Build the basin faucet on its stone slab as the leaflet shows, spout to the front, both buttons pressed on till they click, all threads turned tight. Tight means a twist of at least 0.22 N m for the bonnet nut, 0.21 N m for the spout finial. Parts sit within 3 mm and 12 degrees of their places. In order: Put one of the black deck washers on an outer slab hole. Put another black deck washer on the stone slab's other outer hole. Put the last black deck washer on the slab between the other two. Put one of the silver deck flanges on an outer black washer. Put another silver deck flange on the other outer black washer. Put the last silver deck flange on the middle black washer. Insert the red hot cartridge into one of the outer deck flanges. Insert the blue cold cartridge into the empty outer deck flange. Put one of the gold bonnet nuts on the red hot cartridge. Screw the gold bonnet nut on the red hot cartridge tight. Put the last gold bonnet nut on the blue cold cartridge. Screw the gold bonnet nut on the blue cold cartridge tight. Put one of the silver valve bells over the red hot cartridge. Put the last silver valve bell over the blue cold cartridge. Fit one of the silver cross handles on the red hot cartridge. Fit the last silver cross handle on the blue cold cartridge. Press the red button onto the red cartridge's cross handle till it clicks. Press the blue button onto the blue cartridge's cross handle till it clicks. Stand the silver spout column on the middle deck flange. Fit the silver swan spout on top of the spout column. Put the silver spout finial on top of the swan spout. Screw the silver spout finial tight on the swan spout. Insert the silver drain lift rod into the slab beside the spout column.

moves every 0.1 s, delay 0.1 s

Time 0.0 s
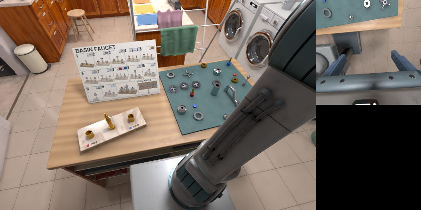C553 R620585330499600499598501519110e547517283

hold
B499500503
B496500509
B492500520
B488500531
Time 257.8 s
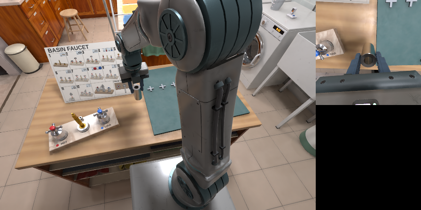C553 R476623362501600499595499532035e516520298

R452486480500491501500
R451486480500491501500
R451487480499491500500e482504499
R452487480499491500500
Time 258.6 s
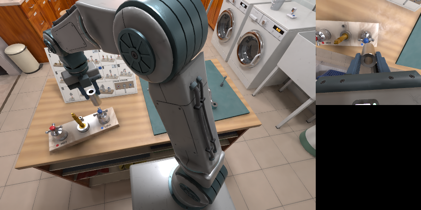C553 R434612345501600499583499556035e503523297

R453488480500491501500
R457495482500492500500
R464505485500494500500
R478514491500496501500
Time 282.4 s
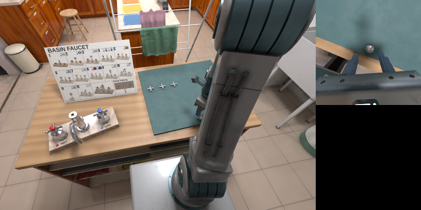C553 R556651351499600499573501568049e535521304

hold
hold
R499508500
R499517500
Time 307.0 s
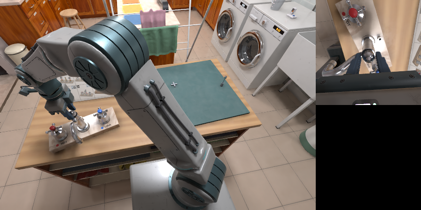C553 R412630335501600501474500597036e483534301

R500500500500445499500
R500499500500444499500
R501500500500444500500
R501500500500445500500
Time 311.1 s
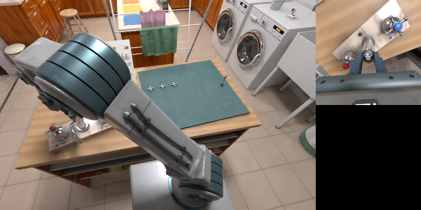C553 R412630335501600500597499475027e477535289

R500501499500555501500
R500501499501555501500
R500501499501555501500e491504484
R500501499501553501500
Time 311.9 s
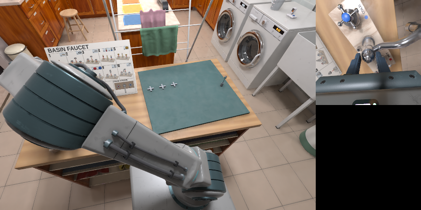C553 R412630335501600500494500400037e471538280

R500500501500479500500
R501499501500457500500
R500499501500446500500
R500500500500444500500
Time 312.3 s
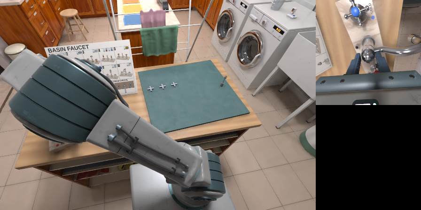C553 R412631335501600501533500405036e472537282

R500500500500445500500
R501500500500445499500
R501499500500445499500
R500499500500445500500e506498510
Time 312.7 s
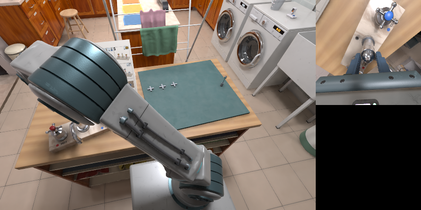C553 R412631335501600501591499460036e476535287

R500500500500445500500
R500500500500444499500
R500500501500444499500
R501500500500445500500
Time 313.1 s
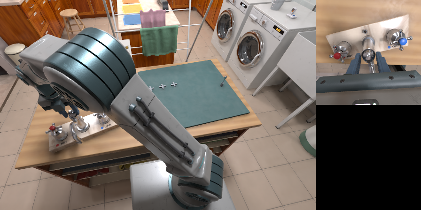C553 R411630335501600501592499539036e479534292

R501500500500445500500
R500499500500445499500
R500500501500445499500
R500500500500445499500
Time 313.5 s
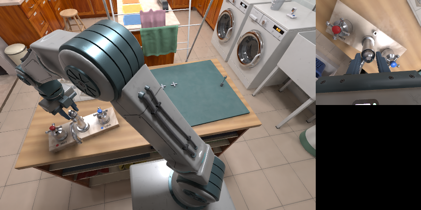C553 R411630335501600501534499594036e482534297

R501500500500445500500
R500500500500444500500e505500509
R500500500500444500500
R500500499500445499500
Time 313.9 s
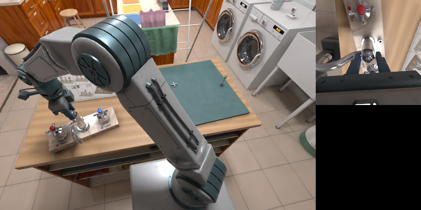C553 R412631335501600501454500589036e484534302

R501500500500445499500
R500500501500445500500
R500500500500445500500
R501500500500445500500
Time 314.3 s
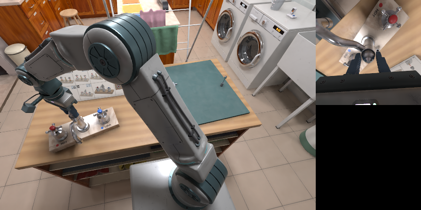C553 R411630335501600500404500528036e486535308

R501500500500445500500
R500500500500447500500
R500500500500457499500
R500500500500471500464
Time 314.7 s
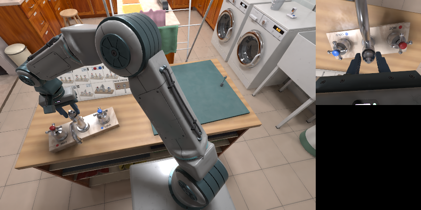C553 R411630335501600500412501452036e489536313

R500500500500484500500
hold
R500500500500499500500
hold
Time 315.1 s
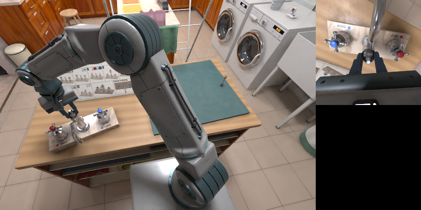C553 R411631335501600500424501435027e490537316

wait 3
R500500500500521500500e497497491
R500500500500543500500
R500500500500552500500
R500500500500552501500
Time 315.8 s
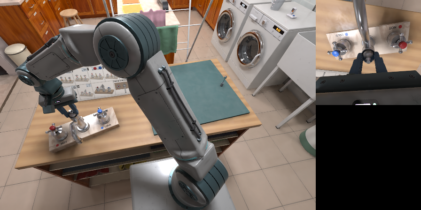C553 R411631335501600500405501470027e489536313

R500500500500553501500
R500500500500553501500
R500500500500552501500
R501500500500552501500
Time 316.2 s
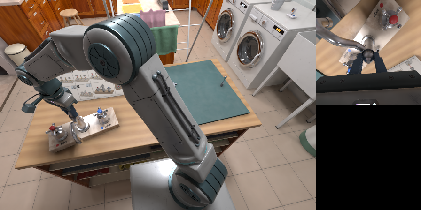C553 R411631335501600500411501545027e486535308

R501500500501553501500
R501500500501553501500
R501500500500553501500
R501500500500552501500
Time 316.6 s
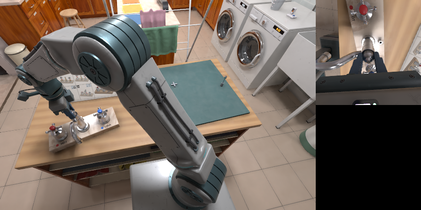C553 R412631335501600500468500595027e484534303

R501500500500552500500e493499485
R501500500500553500500
R501500499500553500500
R501500499500552500500
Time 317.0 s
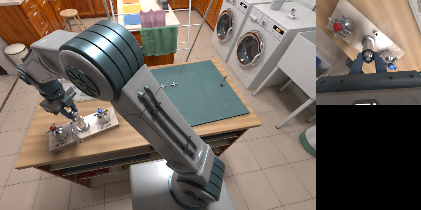C553 R412631335501600500544500590027e482534298

R501500499500552500500
R501500499500553500500
R500500499500553501500
R500500499500552501500
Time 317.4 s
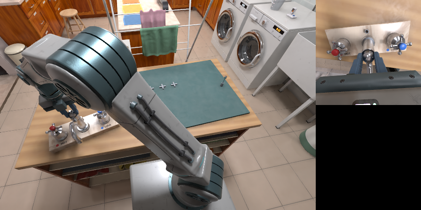C553 R412631335501600500594499533027e479534293

R500500499500552501500
R500500499500550501500
R500500499500538501500
R500500499500525501500
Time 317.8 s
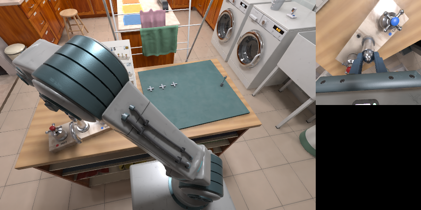C553 R412631335501600500592499461027e476535289

R500500499500518501500
R500500499500516501500
R500500499500516501500e497501493
R500500499501516501500
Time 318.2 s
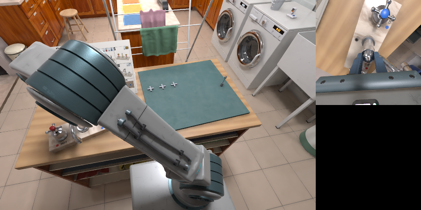C553 R412631335501600500578499438027e475536287

R500500499501516501500
R500500499500517501500
R500500499500517500500
R500500499500517500500
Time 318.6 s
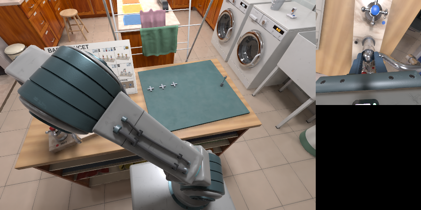C553 R411631335501600500561500421027e474536284

R501500500500517500500
R501500500500516501500
R501500500500513500500
R501500499500509500500
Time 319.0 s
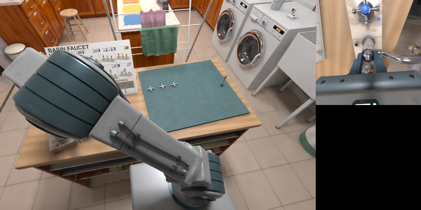C553 R411631335500600501542500409026e473537283

R501500499500507500500
R501500499500507500500
R501500499500507500500
R501500499500507500500
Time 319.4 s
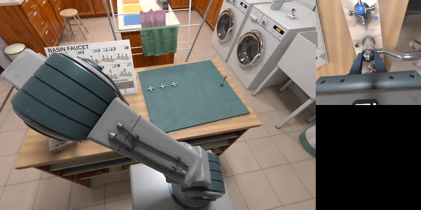C553 R411631335501600501534500406026e473537282

hold
R500500500500498500500
hold
R500500500500497500500
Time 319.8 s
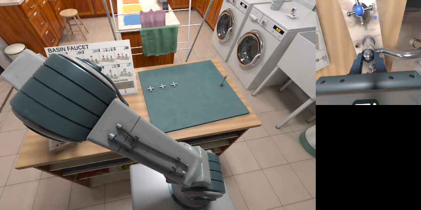C553 R411631335501600501531501405026e472537282

hold
hold
R501500500500503500500
R501500500500507500500
R500500500500507500500
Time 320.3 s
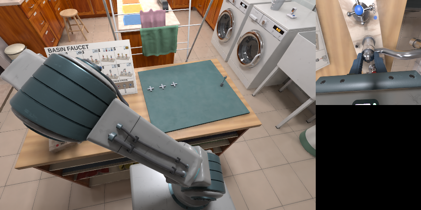C553 R411631335501600501529501404026e472537282

hold
hold
R500500500500502500511
hold
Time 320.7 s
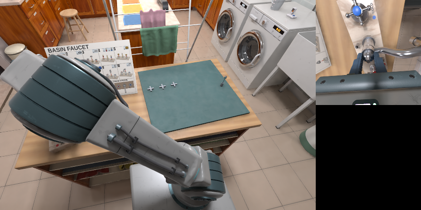C553 R411631335501600501526500403026e472537282

hold
hold
hold
hold
R501487500
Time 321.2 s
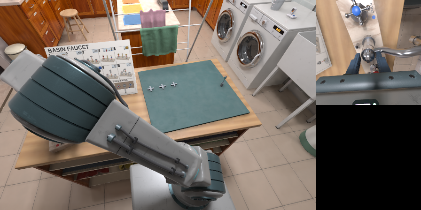C553 R411631335501600501525500403037e472537282

R503473500
R513465505500498500500
R526467510500497500500
R540482516500495500500
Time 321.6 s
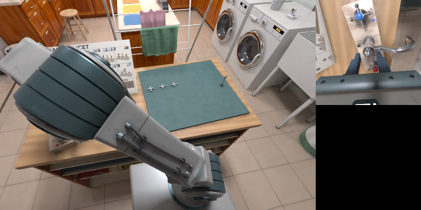C553 R415620336501600501526501404037e476534281

R549497519500494500500
R553504521500493500500
R553505521500493500500
R554505520500493500500
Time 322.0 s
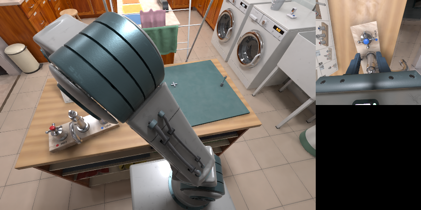C553 R435618344500600501535501406037e489526283

R553506520500494499500
R553505520500494499500
R553505520500493500500
R554505521500493500500
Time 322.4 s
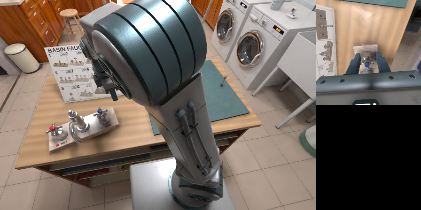C553 R458621353500600500544500410037e500522287

R554505521500493500500
R553506520500493499500e511498507
R553505520500494499500
R552505520500494499500
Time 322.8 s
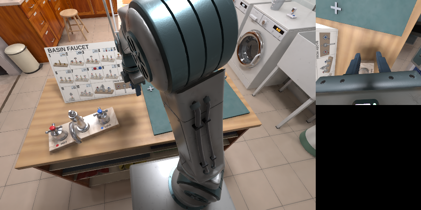C553 R481623361500600500553500415037e507520290

R553505521500493500500
R553506521500493500500
R553506521500493500500
R553505521500493499500
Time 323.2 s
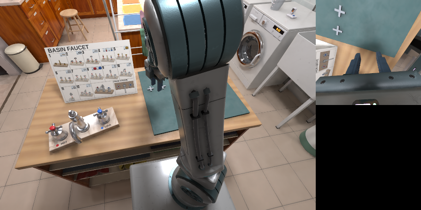C553 R503625370499600500561500421037e511520295

R554505520500493499500
R553505520500494500500
R553505521500494500500
R553506521500493499500
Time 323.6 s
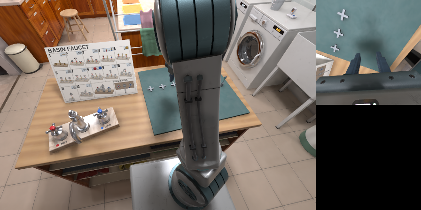C553 R526628379499600499569500427037e514522304

R553506520501493499500e507511528
R553505520501493500500
R553505520500493500500
R553506521500493500500
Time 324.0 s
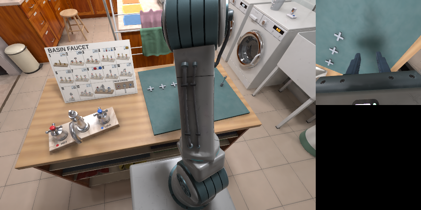C553 R551630389499600499577500436037e519529320

R553506521500493499500
R553505520501494499500
R553505520501494500500
R553505520500493500500
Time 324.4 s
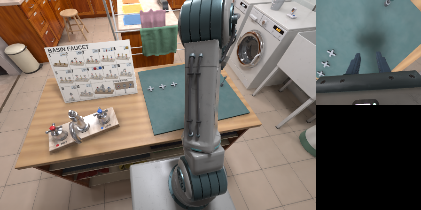C553 R571632397499600500582500443037e527534329

R553506521500493500500
R552506520500493500500
R550506519501494499500
R537511514501496499500e522523518
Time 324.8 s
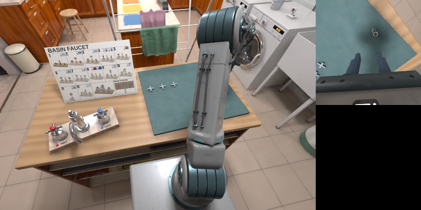C553 R593635405499600499588500452037e540544340

R521515508
R508511504500499500500
hold
hold
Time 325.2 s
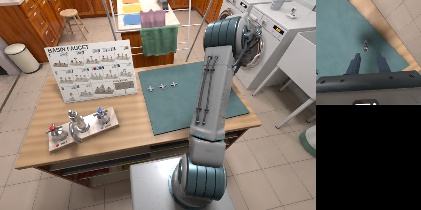C553 R601640409499600499589500454037e547552346

hold
hold
hold
R499509503
R498519506
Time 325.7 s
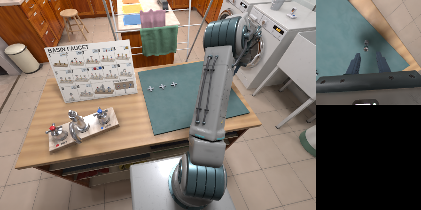C553 R601639409499600499589500454037e547552346

R498523505
R499519502501500500486
R500511500
R500505500
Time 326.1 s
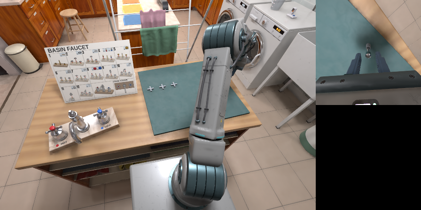C553 R600647410499600500589501454023e548555349

hold
hold
R500500499500500500477
hold
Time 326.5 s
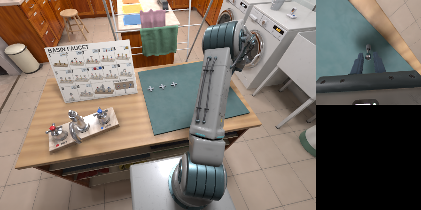C553 R600649411499600500589501454023e548556349

R500500500
hold
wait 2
R500489500
R499478500
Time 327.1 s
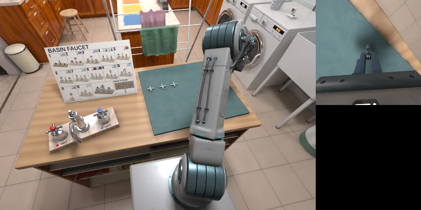C553 R600649410499600500589501454013e548556349

R494465498
R485461497500499500500
R467472495499497500500
R452489493499497500500
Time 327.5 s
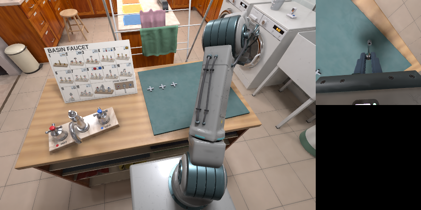C553 R596634410499600500589501455013e543547343

R444498492499497500500
R444499491500496500500e467483484
R444499491500496500500
R444499492500496500500
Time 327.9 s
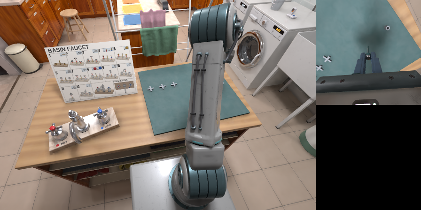C553 R576633407500600500591500460013e532541338

R444498492500496500500
R445498491500496500500
R444499491499497500500
R444499492499497500500
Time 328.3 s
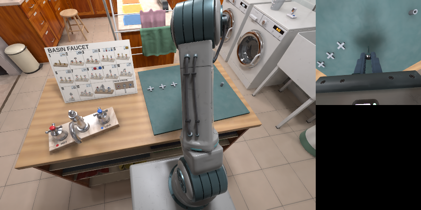C553 R552632403500600500594500465013e521535330

R444499492500496501500
R444499491500496501500
R445499491500496500500
R445499492500496500500e478498488
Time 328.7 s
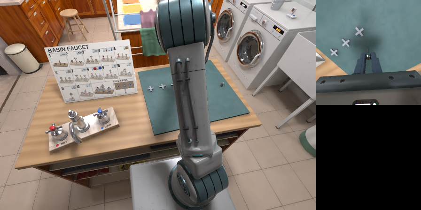C553 R528632399500600500595500470013e513532323

R444499492500497500500
R444499492500497500500
R444499492500496501500
R445499491500496501500
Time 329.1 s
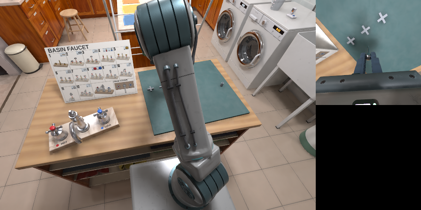C553 R505632395501600500597499475013e504532318

R444499490500496500500
R444499489500496500500
R445499487500496500500
R447499484500497501500
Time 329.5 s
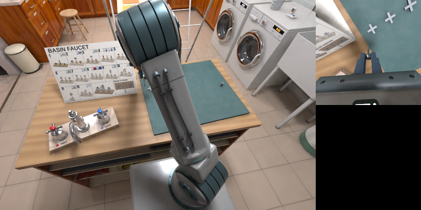C553 R481632391500600500598500480013e497533315

R448498481500497501500
R448499478500496500500e480505487
R449499475500496500500e479506486
R450499473500496500500
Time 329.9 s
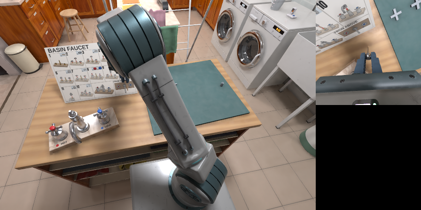C553 R458631383500600500599500486013e489535310

R452498471500496500500
R454499469500497500500
R455500466500497501500
R456499464500496501500
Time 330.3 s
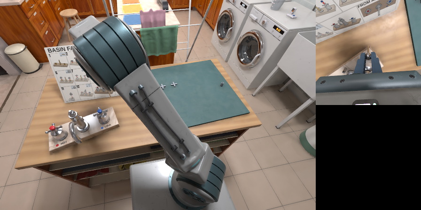C553 R438630371501600500600499491013e482536304

R457498464500496500500
R458499464499497500500
R458500464499497500500
R461501466500497500500
